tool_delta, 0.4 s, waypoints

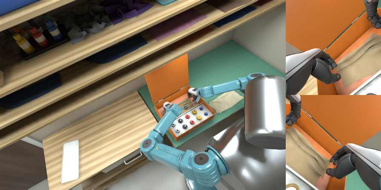R 203 1090 647, -1 100 -3, -48 2 88, 23, tips 15 28 124, 21 66 126, 4 66 125. L 21 1093 550, 2 100 -3, 47 -4 -88, 25, tips 15 -27 124, 21 -67 125, 4 -67 125. Base. Camera 1178, -13 83 55, 99 16 0

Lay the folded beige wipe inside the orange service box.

R490507530497491487515t500493500i501507500m500507500 L498481524500499499499t500500500i500500500m500502500 B500500500
